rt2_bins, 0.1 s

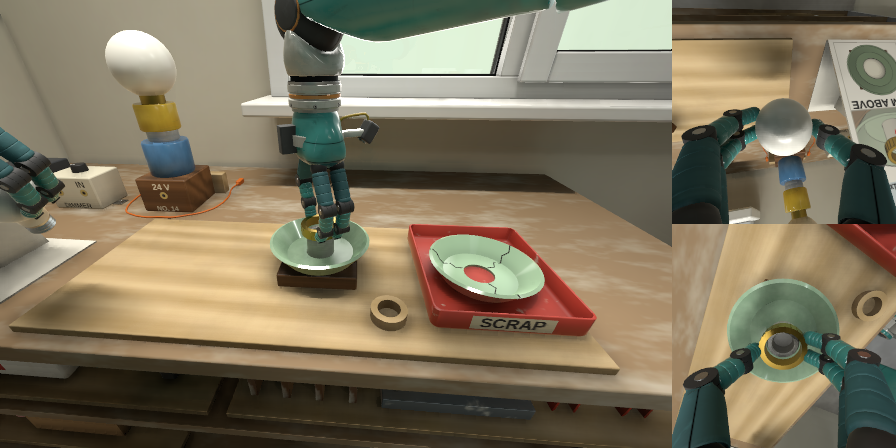R 532 94 89, 0 -1 -100, -81 -59 0, 45, tips 0 -33 146, 12 29 146, -12 28 146. L 407 403 163, 37 17 -91, -6 99 16, 51, tips 0 35 145, 12 -33 146, -12 -33 146. Base. Head 9 29. Camera 196 15 277, 86 14 -49, 16 -99 0

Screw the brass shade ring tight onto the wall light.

0 128 128 123 128 128 128 195 128 128 128 128 128 128 128 128 128 128 128 128 128 128 128 182 128 128 128 128 128 128 128 128 128 128 128 128 128 128
